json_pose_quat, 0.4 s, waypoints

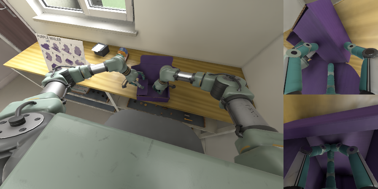R 528 1 13, 11 10 -99, -87 49 -4, 0, tips 0 -9 142, 5 3 142, -7 4 143. L 508 140 88, 18 -51 -84, -8 84 -53, 72, tips 0 45 147, 35 -23 146, -39 -22 146. Base. Head 15 59. Camera 88 18 660, 49 13 -86, 26 -97 0
{"right": {"position": [0.528, 0.001, 0.013], "rotation": [0.071, -0.503, 0.861, 0.016], "gripper": 0.000, "thumb": [0.000, -0.009, 0.142], "index": [0.005, 0.003, 0.142], "middle": [-0.007, 0.004, 0.143]}, "left": {"position": [0.508, 0.140, 0.088], "rotation": [0.075, -0.065, 0.957, -0.273], "gripper": 0.072, "thumb": [0.000, 0.045, 0.147], "index": [0.035, -0.023, 0.146], "middle": [-0.039, -0.022, 0.146]}, "base": [0.000, 0.000, 0.000], "head": [0.261, 1.032]}

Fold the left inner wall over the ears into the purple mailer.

{"right": {"position": [0.522, 0.001, -0.003], "rotation": [0.062, -0.503, 0.862, 0.022], "thumb": [0.000, -0.007, 0.143], "index": [0.003, 0.002, 0.141], "middle": [-0.002, 0.001, 0.141]}, "left": {"position": [0.507, 0.129, 0.071], "rotation": [0.124, 0.031, 0.980, -0.153], "gripper": 0.074, "index": [0.040, -0.020, 0.147], "middle": [-0.039, -0.022, 0.147]}, "head": [0.259, 1.032]}
